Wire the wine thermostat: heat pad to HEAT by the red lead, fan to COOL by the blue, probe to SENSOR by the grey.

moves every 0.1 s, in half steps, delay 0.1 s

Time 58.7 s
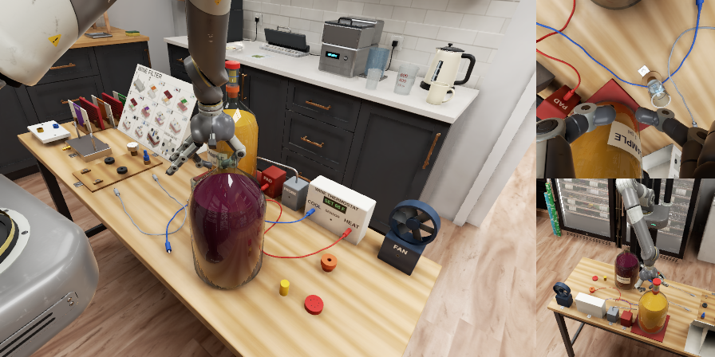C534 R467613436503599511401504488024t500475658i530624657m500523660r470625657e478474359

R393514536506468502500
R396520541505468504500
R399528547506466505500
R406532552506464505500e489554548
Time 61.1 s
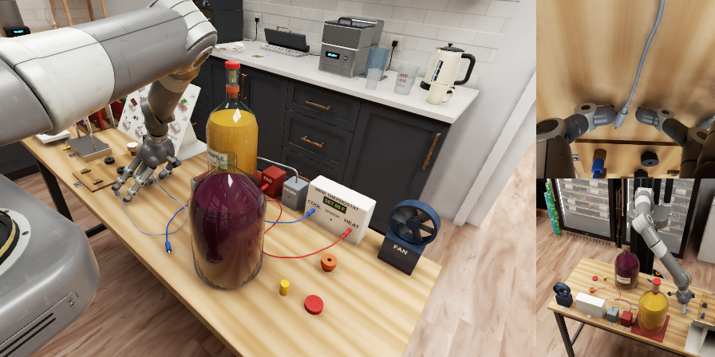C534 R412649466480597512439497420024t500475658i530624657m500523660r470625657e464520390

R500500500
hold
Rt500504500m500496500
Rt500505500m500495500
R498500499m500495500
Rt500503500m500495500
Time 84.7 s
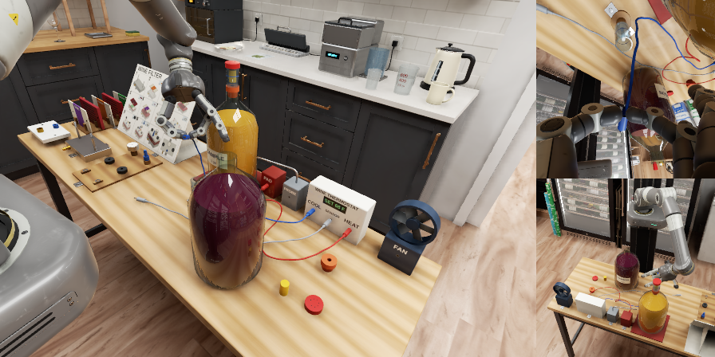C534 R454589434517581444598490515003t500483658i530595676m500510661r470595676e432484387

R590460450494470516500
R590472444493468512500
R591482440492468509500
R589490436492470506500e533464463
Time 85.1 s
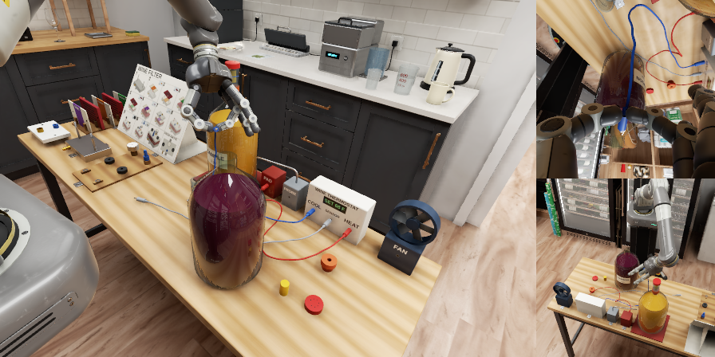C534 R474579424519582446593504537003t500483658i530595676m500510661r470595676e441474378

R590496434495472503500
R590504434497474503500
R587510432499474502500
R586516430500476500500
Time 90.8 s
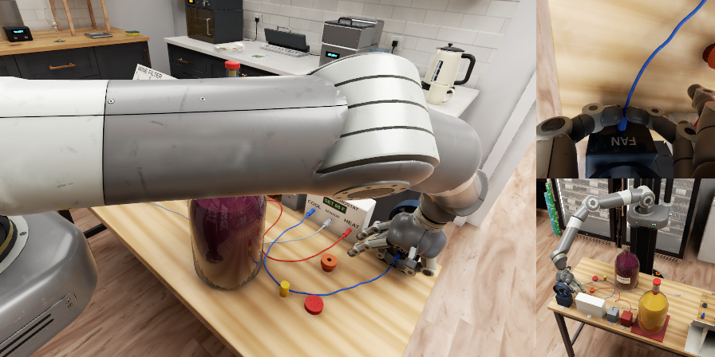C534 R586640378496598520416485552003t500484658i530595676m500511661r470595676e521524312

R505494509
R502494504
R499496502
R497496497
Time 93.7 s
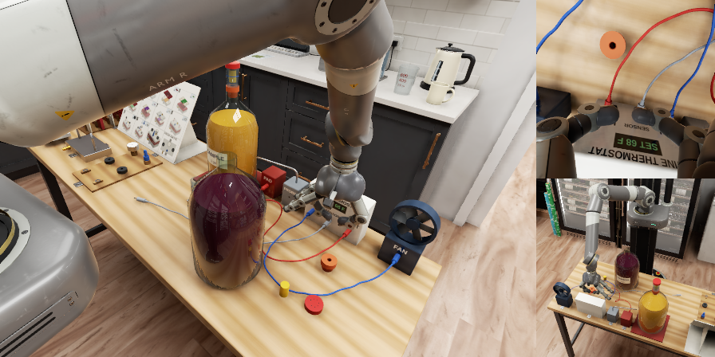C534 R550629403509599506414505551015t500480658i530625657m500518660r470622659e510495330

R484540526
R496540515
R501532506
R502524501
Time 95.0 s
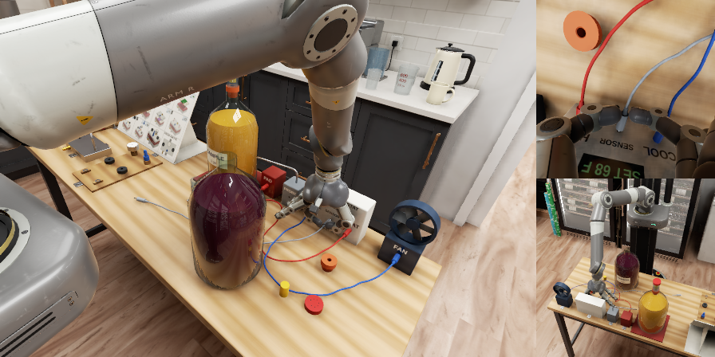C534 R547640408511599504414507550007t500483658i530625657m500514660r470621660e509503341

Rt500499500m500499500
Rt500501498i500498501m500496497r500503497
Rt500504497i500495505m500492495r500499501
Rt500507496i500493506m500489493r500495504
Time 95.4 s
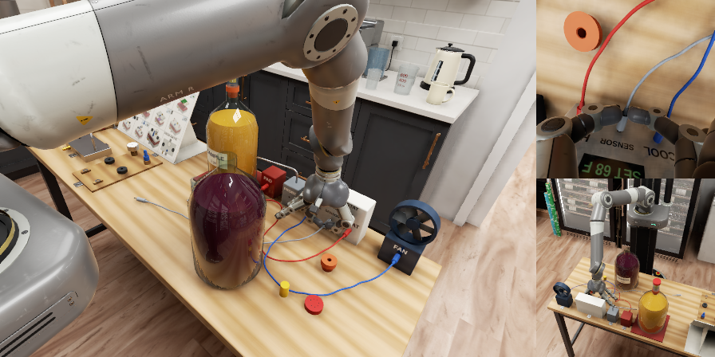C534 R547640408511599504414507550005t500483658i530624657m500512660r470621661e509503340

Ri500492506m500490494r500493506
Ri500492506m500489494r500492506
Ri500492506r500493505
R500498500501500498500i500492505
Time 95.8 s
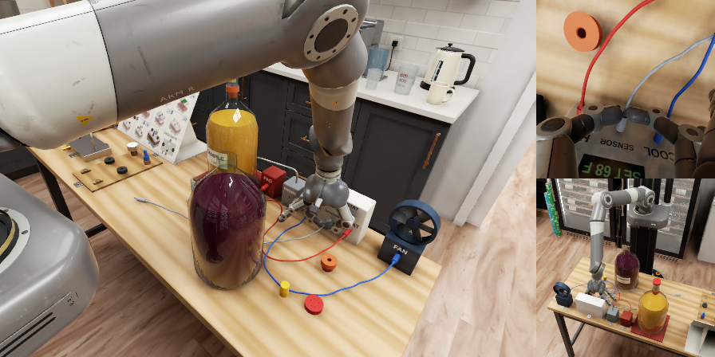C534 R547640408511599504414507550004t500484657i530615665m500511660r470613667e509503340

Rt500507496i500492505r500499501
Ri500492505
R500498500500502500500i500492505
Ri500492504
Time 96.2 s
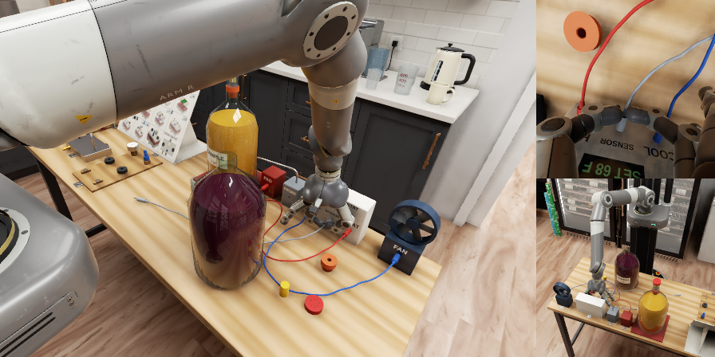C534 R547640408511599505414508550004t500484658i530606671m500511660r470608671e509502340

hold
Ri500496502
Rt500512493i500499500m500483489r500501499
R502500501t500515490i500499500m500477484
R506500505t500516491i500499500m500476484r500499500
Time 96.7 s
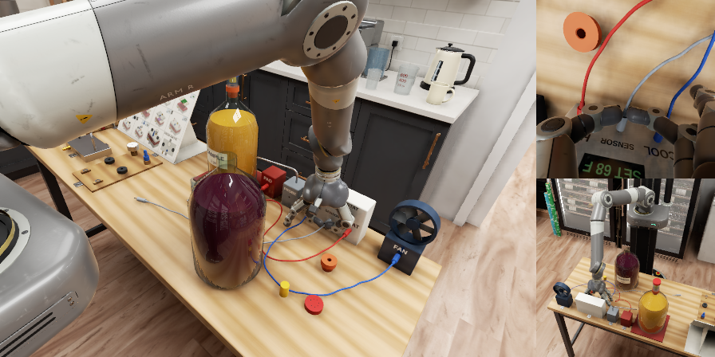C534 R547640408511599505414508551004t500484658i530597675m500511660r470608670e509502341

R510498510t500516490i500499501m500475483r500496502
R512496517i500498501r500494503
R513496521t500516491m500475483r500493504
R515496523r500493503
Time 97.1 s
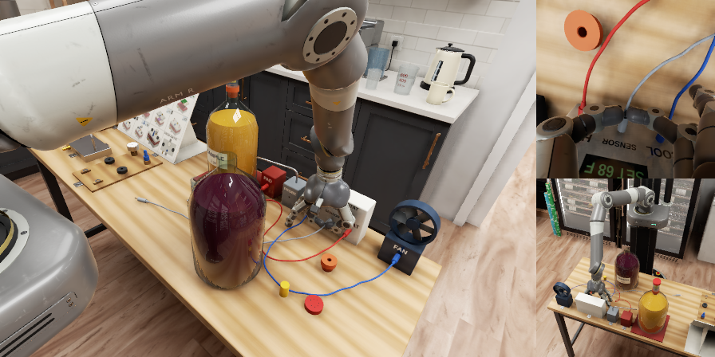C534 R548640408511599504415507552002t500486657i530596676m500511660r470605671e509503341

hold
Rm500474482r500496502
Rt500516490r500496502
hold
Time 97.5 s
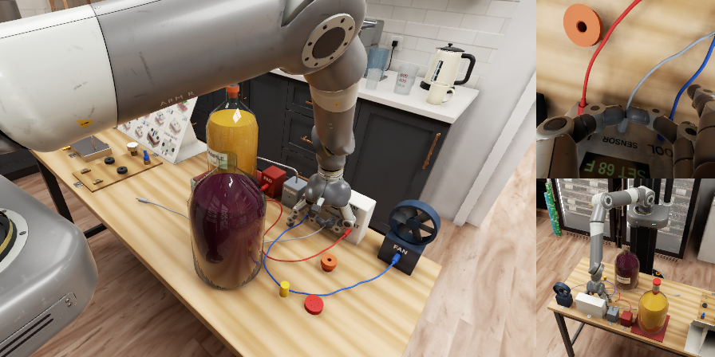C534 R548640409511599504415507552001t500486658i530594676m500511660r470598675e509504342

R504494511
R499494504
R497496500
R496496499
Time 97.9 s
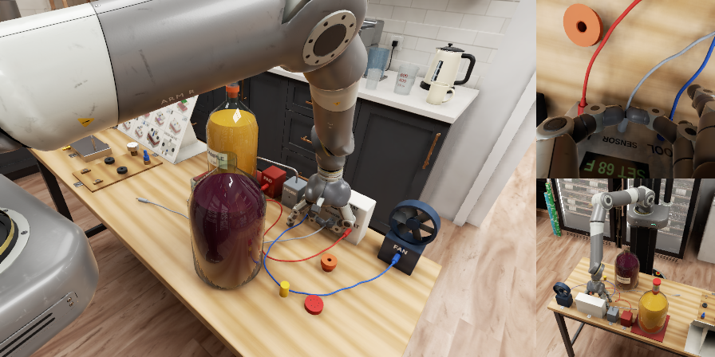C534 R548640409511599504415507552001t500486658i530594676m500511661r470595676e509503341

R494496498
hold
hold
Ri500501500r500501500
Rt500509493i500509496m500483488r500509495
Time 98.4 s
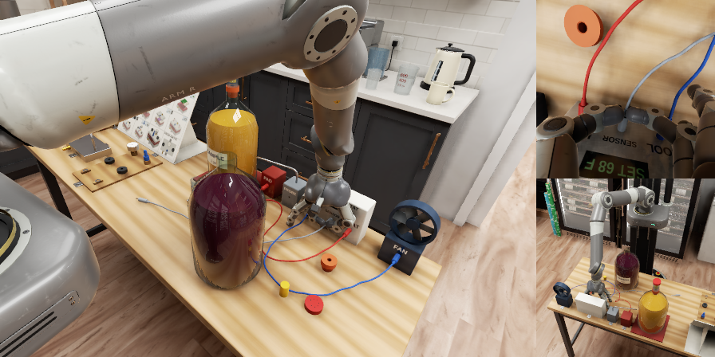C534 R548640409511599504415508551001t500486658i530594676m500511661r470595676e509503341

Rt500497499i500517491m500500496r500517491
Rt500490500i500523486m500511499r500527482
Rt500489500i500520486m500513499r500522485
hold
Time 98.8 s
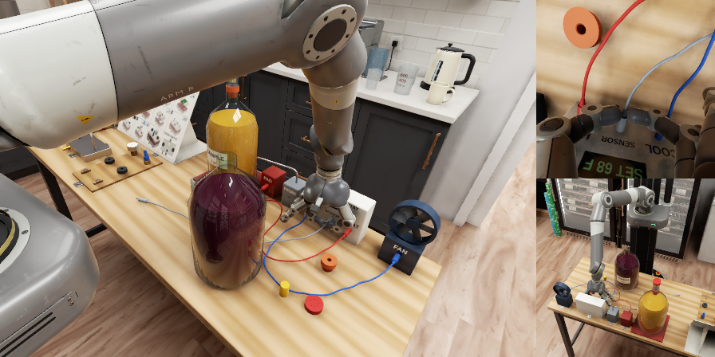C534 R547639409511599505414507551011t500481658i530615665m500515659r470616664e509503341

Rt500496500i500506495m500505501
Rt500499500i500505496
hold
R497494500
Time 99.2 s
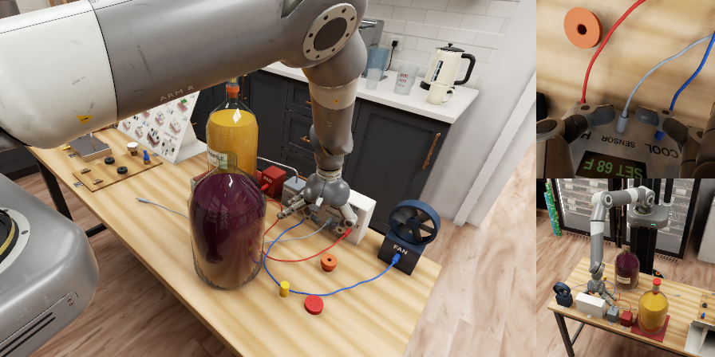C534 R547639409511599505414508551025t500475658i530623659m500523660r470623658e509502341

R496488499m500499500
R491478498
R486468499500502500500
R469448500499504502500
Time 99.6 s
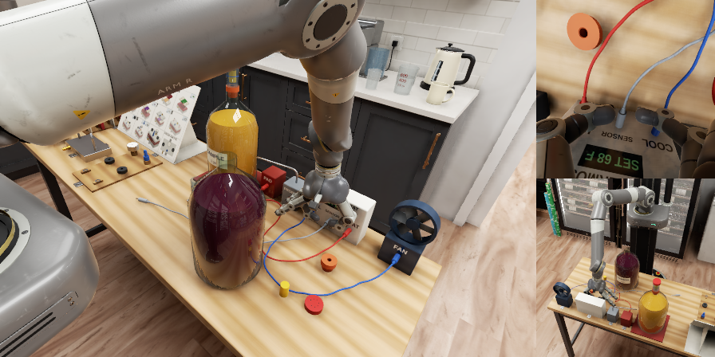C534 R546636408512599505414508551024t500475658i530625657m500522660r470623658e508500340

R448432504499508504500e478444489
R428424508498512506500e472438490
R414424510498514506500
R408426515496516507500
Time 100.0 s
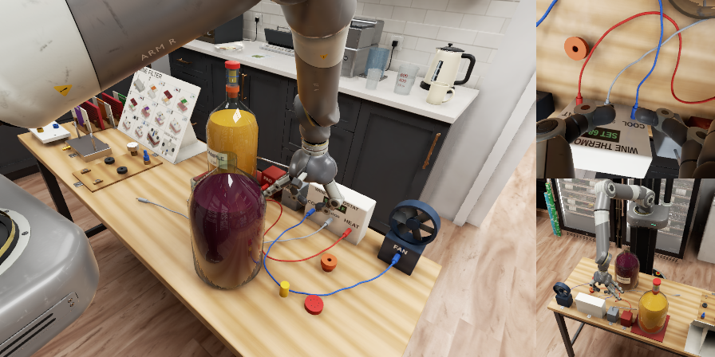C534 R534621409509599504418506557024t500475658i530625657m500522660r470623658e503488338

R405430515498516509500
R401434517498518509500
R399438516498520509500
R395442517498520509500
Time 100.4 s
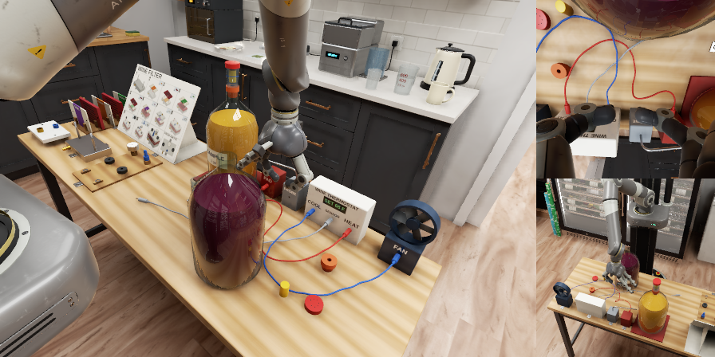C534 R512606413505600502426502567024t500475658i530625657m500522660r470623658e493473338

R394448516497522510500
R391456516498524512500e465470505
R390466518500526510500e465476508
R387478521498530509500e463480516
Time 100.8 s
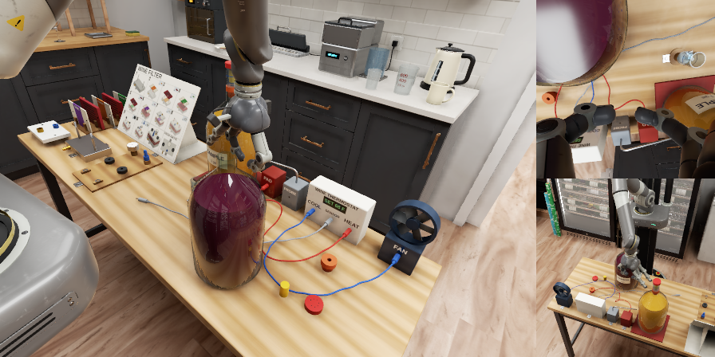C534 R488595416499600501439499579024t500475658i530625657m500522660r470623658e483464339

R384490521497534510500
R386508523498540512500
R389526522500544510500
R396542523500546510500
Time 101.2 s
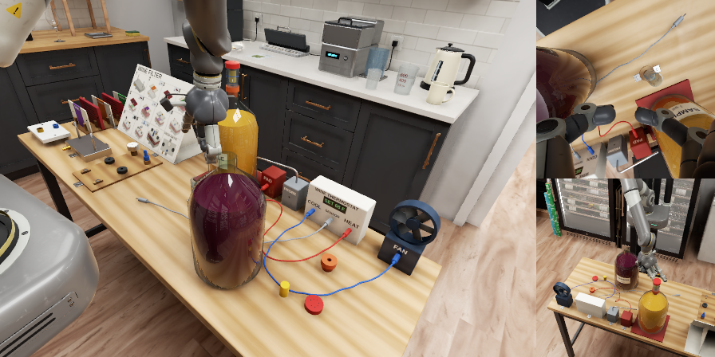C534 R463595421492600501465497593024t500475658i530625657m500522660r470623658e475461345

R399554526500546510500
R405564528500548510500
R410568527501550511500
R415572528502550510500
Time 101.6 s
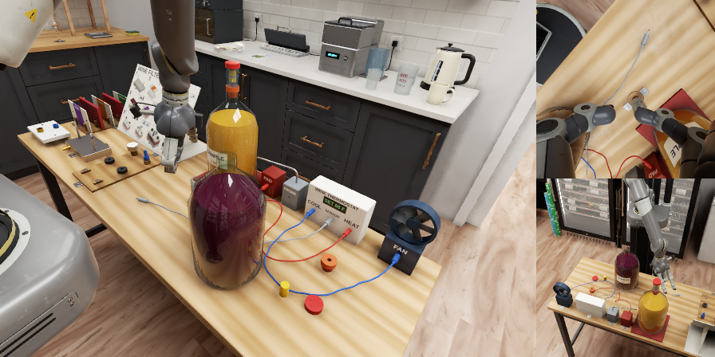C534 R441607426486599503501497600024t500475658i530625657m500522660r470623658e468465358

R419578529504550508500
R422582532504550508500
R426582530504548508500
R440580526505540507500
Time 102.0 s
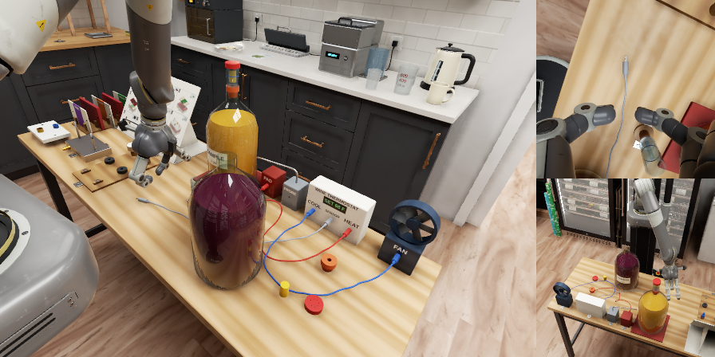C534 R422625433483598510539498592024t500475658i530625657m500522660r470623658e458474373

R456572519506530505500
R475556511505518504500
R489540507504508501500
R497520503503504500500
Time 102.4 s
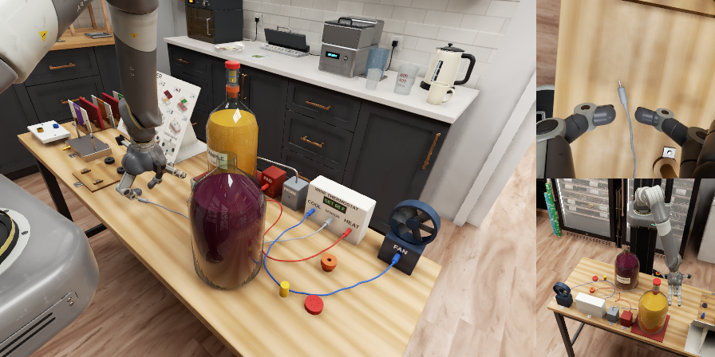C534 R414639437482597515557498582024t500475658i530625657m500522660r470623658e447484384

hold
hold
hold
hold
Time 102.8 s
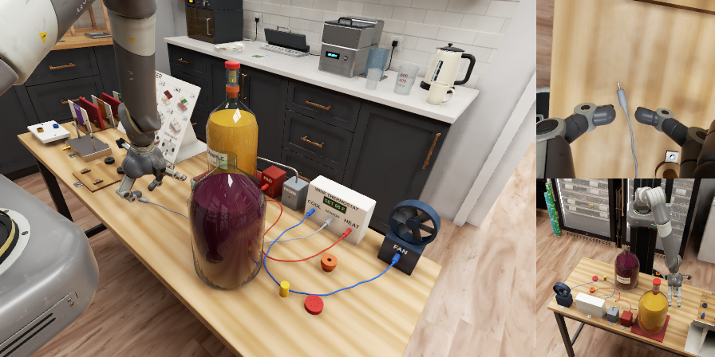C534 R414641437482597516558497582024t500475658i530625657m500522660r470623658e445486385

R500504500
R503520500
R504536501500502500500
R504540501
R503532500
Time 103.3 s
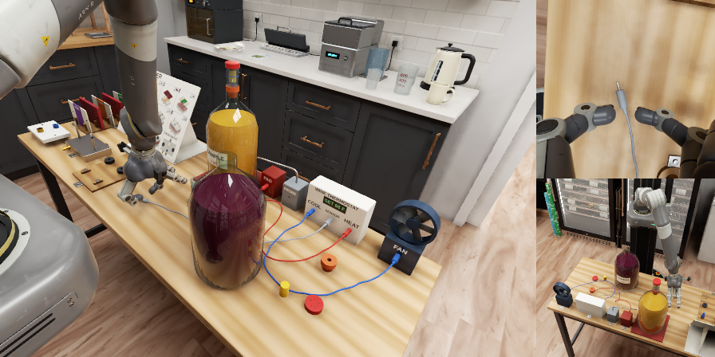C534 R414645437482597516558497581024t500475658i530625657m500522660r470623658e445489387

R500518497
hold
Rr500502498
hold
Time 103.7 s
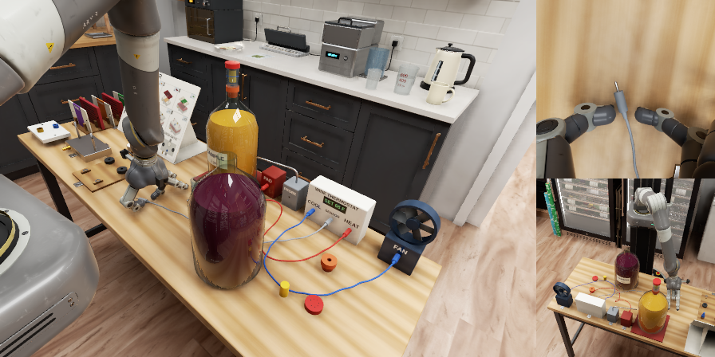C534 R414649437482597516558497581023t500475658i530625657m500522660r470623658e445493389

Rt500504500m500496500r500501499
Rt500505500m500495500
Rm500495500
Rt500504500m500495500
Rt500503500m500495500
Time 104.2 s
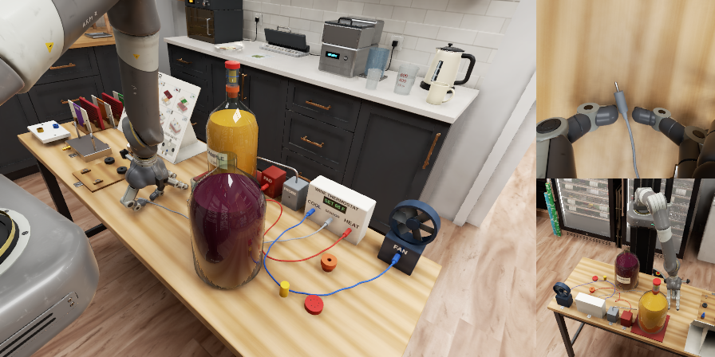C534 R414650437482597516558497581015t500479658i530625657m500518660r470623659e445492389

Rt500503500m500495500
Rt500504500m500495500
Rt500504500m500495500
Rt500500499m500499499
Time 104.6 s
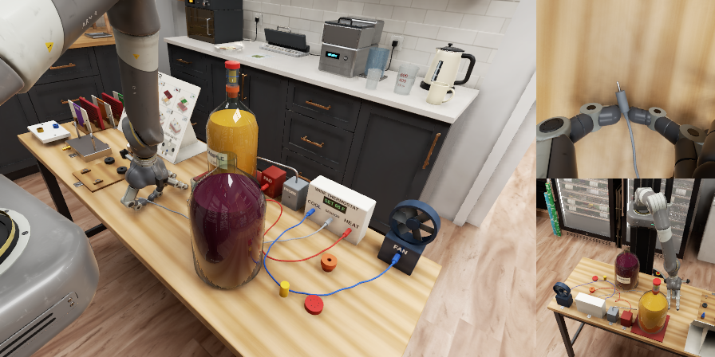C534 R414649437482597517558497581007t500482658i530625657m500513660r470623659e445492389

Rt500501498i500497502m500496497r500499500
Rt500504497i500493506m500492495r500495504
Rt500503498i500493506m500494497r500492507
Rt500504498i500492506m500494497r500491507
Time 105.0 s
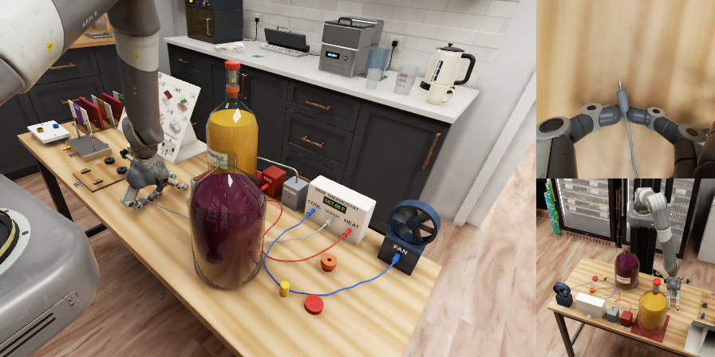C534 R414649437482597517558497581005t500482658i530622659m500511659r470621661e445492389

R498496499t500505498i500492506m500493497r500491507
R498490499t500506497i500492506m500492496r500491507
R500484497i500492505r500492506
R501480498t500506497i500492505m500491495r500494504
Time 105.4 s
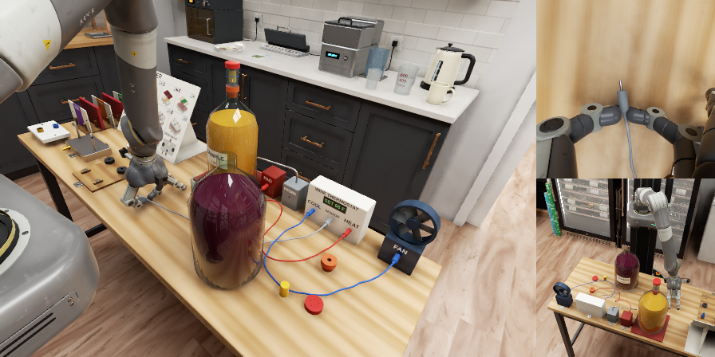C534 R414648437483597517558496581004t500483658i530612667m500511660r470614666e444491388

R500474500t500504498i500492505m500493497
R499470502t500503499i500492504m500496499
R499468502i500496502r500499500
R500470500m500496498
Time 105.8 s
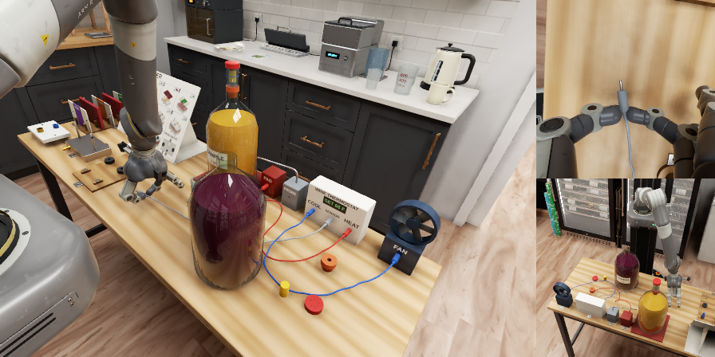C534 R414643437482597517558497581005t500483658i530602673m500511660r470608670e445487386

R501474498r500499501
R500480500i500501499r500497501
R500490500i500502499r500498501
Rr500501499
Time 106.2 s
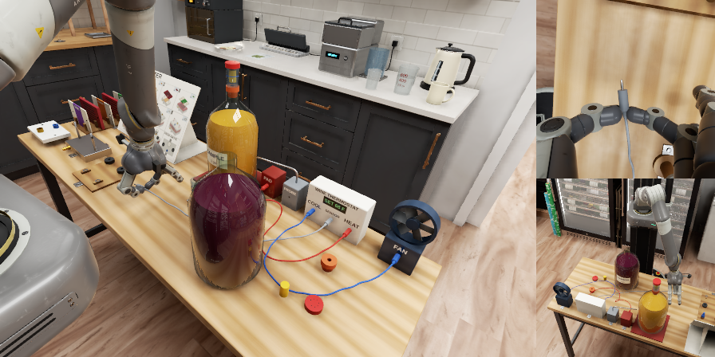C534 R414637437482597517558497581004t500483658i530601674m500511660r470606671e446483383

Rr500498501
hold
R500496500t500503498m500495497
R499480502497506500500t500504498i500497501m500494496r500496502
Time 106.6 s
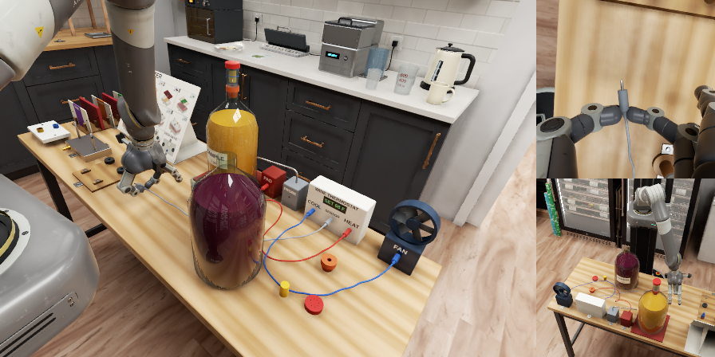C534 R414637437482597516558497581004t500483658i530603673m500511660r470603672e446482383

R499458502497514500500i500495502r500495502e498470480
R503434497494524501500i500495502m500493496r500495502
R515418489493532502500t500505497i500496502m500492495r500495502
R532412477493538502500t500506497m500490495
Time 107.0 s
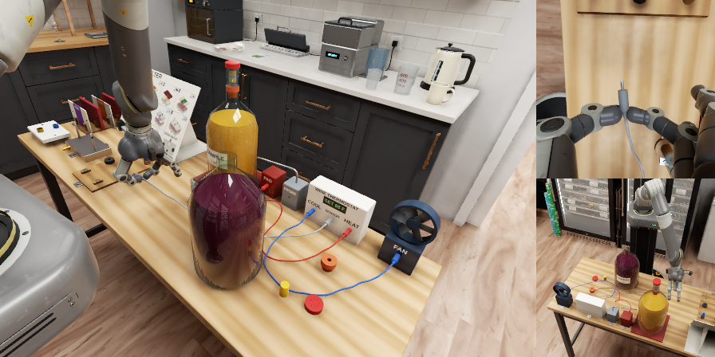C534 R415625437484597516569500572004t500483658i530598675m500511660r470598675e445476379

R549418465496540502500i500498501m500489494
R568432458499540502500t500507496m500488493
R585450456499538502500t500508495m500487492r500499501
R596466462498536499500i500499501
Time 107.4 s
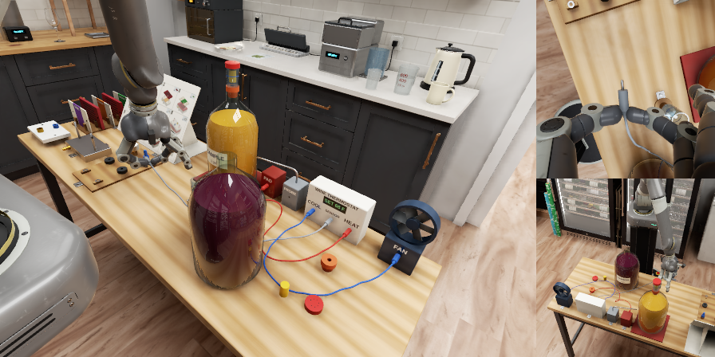C534 R427609429488597519588502548004t500483658i530596676m500511660r470596676e445460364

R604478471498536499500
R606488481498534499500
R610496486498534499500
R609506494498534499500
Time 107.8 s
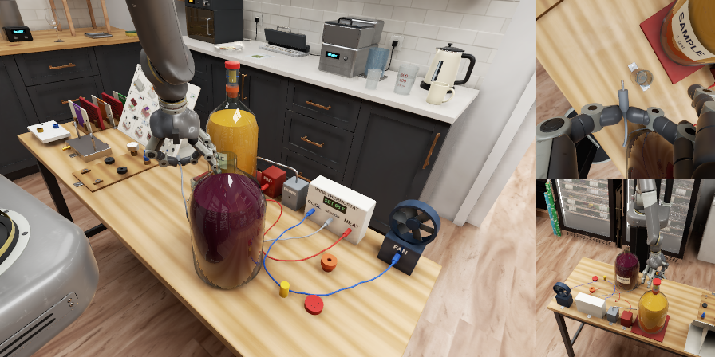C534 R450604423494598521597501523004t500483658i530595676m500511660r470595676e451455355

R609514499497534497500
R607520502498536496500
R607524505499538494500t500507496m500489493r500499500
R604530505499540492500t500508496m500487492
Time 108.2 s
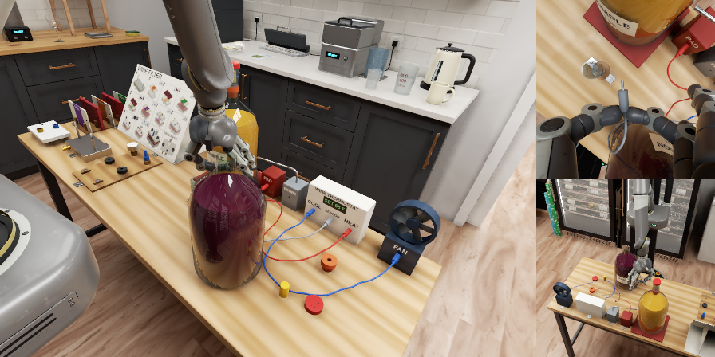C534 R475608423501598520600500495004t500483658i530595677m500511660r470595676e457458355

R602534508499542492500e508534540
R599536512497546487500e495540550
R598540510496550483500e474550567
R579542513492550481500
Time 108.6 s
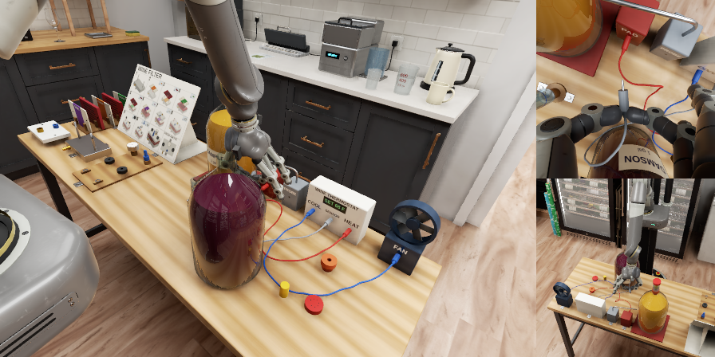C534 R498616425513598515592493462004t500483658i530595677m500511660r470594676e459466364

R560542515488548477500
R541540513486540476500
R525540510488530480500
R518544507491520485500
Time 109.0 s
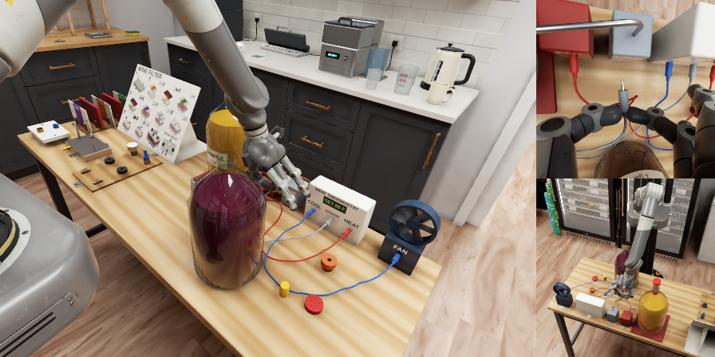C534 R511625427530595499573477435004t500483658i530595677m500511660r470594676e447480381

R517548504495510491500
R516550503497504495500
R512546502498502496500
R508532499
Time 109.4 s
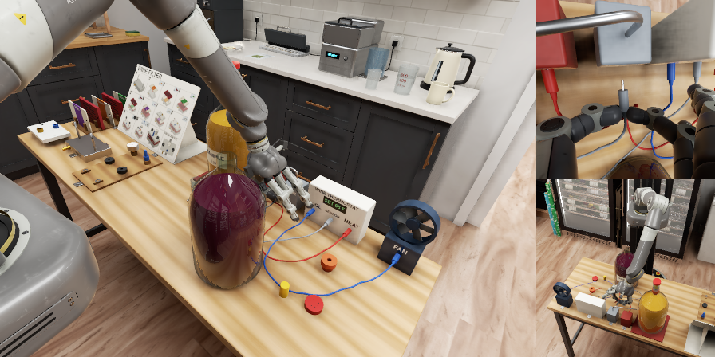C534 R515636428535593493566470431004t500483658i530595677m500511660r470594676e443494390

R506520499t500507496m500488493
Rt500506497i500499500m500490494
Rt500503498m500494496
hold
